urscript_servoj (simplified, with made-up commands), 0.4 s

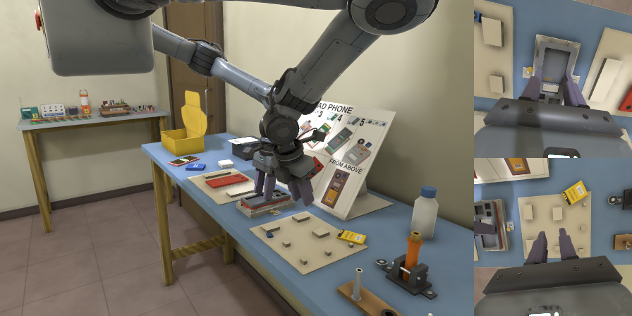R joints 83 48 -124 121 -43 -43 -35, 401 -209 1051, 39 4 -92, 10 -100 0, 26. L joints 68 2 -105 64 -71 -4 152, 426 0 981, -17 0 -99, 1 100 0, 43. Torso joints 671. Base. Camera -99 -756 1382, 47 83 -30, 86 -50 -2
right: servoj([1.4514, 0.8293, -2.1724, 2.1195, -0.7467, -0.7561, -0.6166])
right: rq_move(184)
left: servoj([1.1900, 0.0366, -1.8312, 1.1116, -1.2382, -0.0718, 2.6469])
left: rq_move(139)
set_torso([0.671])
set_base([0.000, 0.000, 0.0000])

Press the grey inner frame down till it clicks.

left: servoj([1.1794, 0.0294, -1.8368, 1.0942, -1.2279, -0.0745, 2.6373])
set_base([0.000, 0.000, -0.0004])
